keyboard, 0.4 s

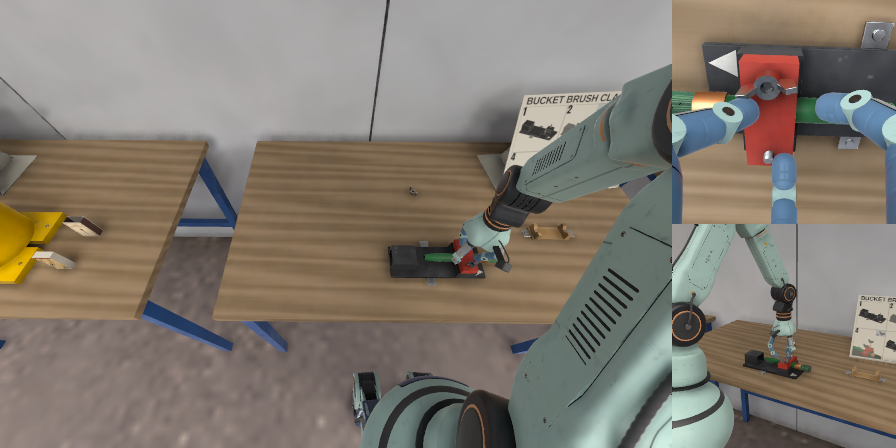R 341 617 310, 0 100 0, -88 0 47, 44, tips 0 -27 145, 27 16 146, -27 16 146. Base. Camera 698, 0 84 54, 100 0 0

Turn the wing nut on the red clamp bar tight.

> a24 s24 z4 thumb 0 -4 0
